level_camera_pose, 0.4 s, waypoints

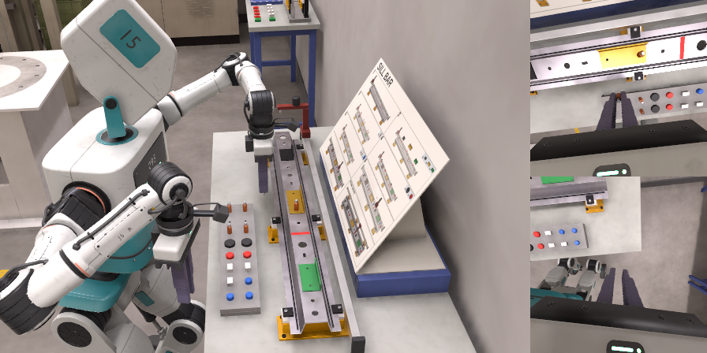R -178 769 764, 0 100 0, -18 0 -98, 16. L -29 852 1252, -1 100 0, 6 0 -100, 12. Base. Camera 982, -2 55 84, 100 3 0
R455692441500600500482500402016 L493713563499600500506500400012 B500500500

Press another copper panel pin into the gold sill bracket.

R456692441 L511708568500600500506500400000
